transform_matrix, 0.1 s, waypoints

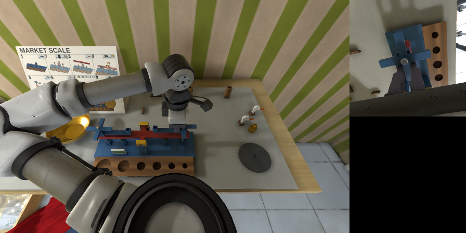R 536 -8 154, 0 0 -100, -100 0 0, 14. Base. Head 0 52. Camera 245 0 585, 61 0 -79, 0 -100 0
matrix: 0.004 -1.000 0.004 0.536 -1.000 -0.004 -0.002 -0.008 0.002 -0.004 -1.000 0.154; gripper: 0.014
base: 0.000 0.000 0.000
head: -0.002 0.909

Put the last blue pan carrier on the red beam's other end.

matrix: 0.011 -1.000 0.000 0.536 -1.000 -0.011 -0.003 -0.008 0.003 0.000 -1.000 0.143; gripper: 0.000
head: -0.003 0.909
